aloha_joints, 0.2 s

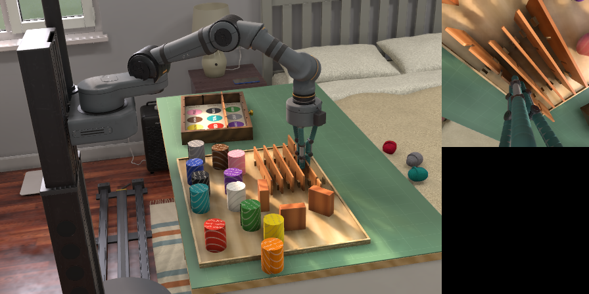R joints -8 39 60 61 -19 70 40, 630 -230 45, 0 0 -100, -100 1 0, 10. Torso joints 797. Base. Camera 156 -1715 861, 14 89 -44, 98 -18 -5
[-0.141, 0.689, 1.045, 1.057, -0.335, 1.221, 0.697, 0.08, 0.797, 0.000, 0.000, 0.000]

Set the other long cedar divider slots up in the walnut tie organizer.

[-0.134, 0.681, 1.016, 1.061, -0.345, 1.252, 0.688, 0.00, 0.798, 0.000, 0.000, 0.000]
